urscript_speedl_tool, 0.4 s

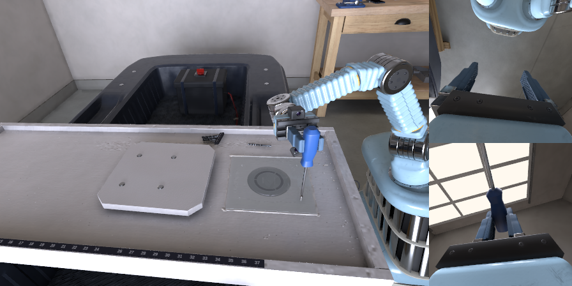R 174 347 459, 5 -19 -98, 100 -1 5, 28. L 799 337 517, 0 100 0, 99 0 -13, 94. Camera 1298, -4 59 81, 100 7 0

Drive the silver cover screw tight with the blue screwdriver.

speedl(in_tool([0.009, -0.003, -0.002, 0.74, 0.03, -0.13]), a=5) # right
rq_move(255) # right
speedl(in_tool([0.001, 0.001, 0.000, 0.00, 0.00, 0.00]), a=5) # left
rq_move(0) # left
